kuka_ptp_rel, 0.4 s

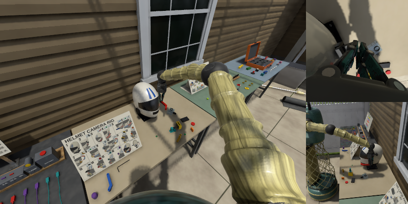R joints 99 26 44 55 124 62 33, 971 -323 984, 0 0 -100, -27 -96 0, 7. Torso joints 825. Base. Head -15 40. Camera 133 -23 1683, 74 -19 -64, -26 -97 0

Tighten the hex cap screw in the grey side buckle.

PTP_REL {A1 2.66, A2 -1.23, A3 -7.05, A4 1.59, A5 6.41, A6 -3.21, A7 43.37}
GRIP(0.4)
